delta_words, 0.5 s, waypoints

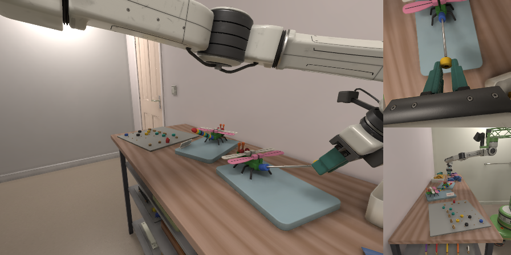R 301 181 366, -23 80 55, 93 0 37, 20. Base. Camera 325, 0 23 97, 100 1 0

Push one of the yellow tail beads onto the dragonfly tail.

R left 3 down 9 away 10 tipaway 0 close 8 B500500500
